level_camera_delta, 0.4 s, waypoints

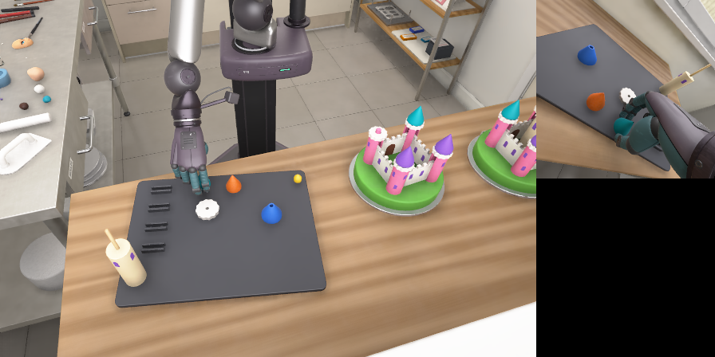R -160 654 557, 0 100 0, 9 0 -100, 31, tips 15 22 124, 24 67 126, 6 69 125, -10 40 66, -21 39 59. Camera 678, -1 76 65, 100 1 0

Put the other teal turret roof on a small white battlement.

R500488500501499501483t501514497i499494498m500494498r500500495l501500497
